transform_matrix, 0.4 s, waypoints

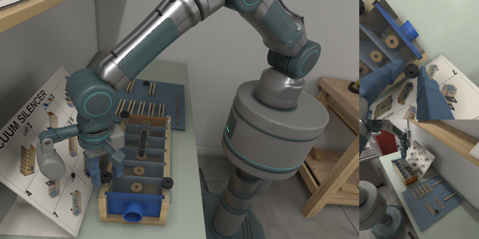R 534 451 130, 0 -1 -100, 73 68 0, 38. Base. Camera 353 820 621, 2 -81 -58, -98 -12 14
matrix: -0.684 0.730 0.001 0.534 0.730 0.684 -0.006 0.451 -0.005 -0.003 -1.000 0.130; gripper: 0.038
base: 0.000 0.000 0.000

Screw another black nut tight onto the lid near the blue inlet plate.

matrix: -0.987 -0.162 0.006 0.519 -0.162 0.987 -0.005 0.457 -0.006 -0.006 -1.000 0.128; gripper: 0.039
